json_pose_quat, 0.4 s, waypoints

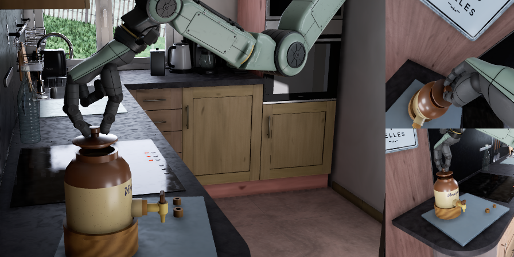R 670 419 268, -1 0 -100, 99 11 -1, 13, tips 20 40 148, 31 72 150, 8 71 149, -13 51 67. Camera 440 1354 514, 5 -97 -26, -100 -5 0
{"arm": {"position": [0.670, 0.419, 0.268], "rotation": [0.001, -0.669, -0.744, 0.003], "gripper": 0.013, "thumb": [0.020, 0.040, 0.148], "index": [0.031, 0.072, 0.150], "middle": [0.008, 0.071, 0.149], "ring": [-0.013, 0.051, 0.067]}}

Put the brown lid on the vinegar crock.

{"arm": {"position": [0.670, 0.419, 0.266], "rotation": [0.001, -0.669, -0.744, 0.000], "gripper": 0.000, "thumb": [0.023, 0.070, 0.136], "index": [0.028, 0.056, 0.144], "middle": [0.007, 0.058, 0.143]}}
